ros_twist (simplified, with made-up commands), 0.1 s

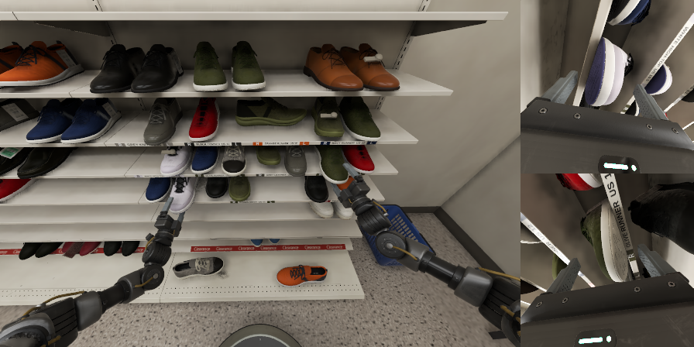R 656 -329 889, 97 23 7, 4 16 -99, 101. L 620 380 733, 100 -2 8, -8 15 98, 99. Base. Head 0 42. Camera 133 0 1374, 74 0 -67, 0 -100 0

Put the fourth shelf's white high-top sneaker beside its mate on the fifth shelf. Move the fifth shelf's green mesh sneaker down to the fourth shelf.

right_twist: {linear: {x: 0.089, y: -0.004, z: -0.012}, angular: {x: -0.37, y: -0.19, z: 0.00}}
right_gripper: {position: 0.085}
left_twist: {linear: {x: 0.088, y: 0.003, z: -0.001}, angular: {x: 0.34, y: -0.15, z: -0.03}}
left_gripper: {position: 0.085}
cmd_vel: {linear: {x: 0.000, y: 0.000}, angular: {z: 0.00}}
head: {pan: 0.00, tilt: 0.00}
